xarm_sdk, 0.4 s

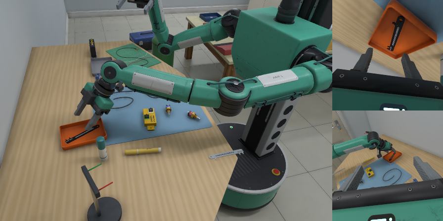R 582 -326 317, 68 69 -24, 72 -70 0, 110. L 889 -18 68, 60 -2 -80, -24 95 -21, 64. Camera 944 647 648, -38 -66 -65, -89 46 5
right.set_servo_cartesian([582.5, -325.9, 316.9, 180.0, -76.0, 45.7])
right.set_gripper_position(850)
left.set_servo_cartesian([889.2, -18.0, 67.7, -165.3, 34.1, -157.2])
left.set_gripper_position(492)

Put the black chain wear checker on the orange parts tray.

right.set_servo_cartesian([582.0, -325.7, 317.4, 179.5, -76.0, 46.1])
left.set_servo_cartesian([855.5, -17.0, 133.9, -165.6, 34.0, -157.3])
left.set_gripper_position(615)
